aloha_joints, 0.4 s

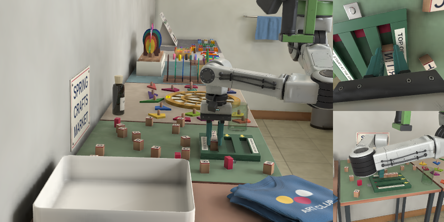R joints -92 77 92 115 -77 -94 68, 648 212 39, 0 0 -100, 100 -1 0, 24. Torso joints 327. Base. Camera 769 1767 508, 2 -97 -24, -100 -3 3
[-1.606, 1.344, 1.597, 2.004, -1.349, -1.643, 1.192, 0.25, 0.327, 0.000, 0.000, 0.000]

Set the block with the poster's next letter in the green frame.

[-1.605, 1.342, 1.601, 2.004, -1.346, -1.641, 1.192, 0.37, 0.327, 0.000, 0.000, -0.001]
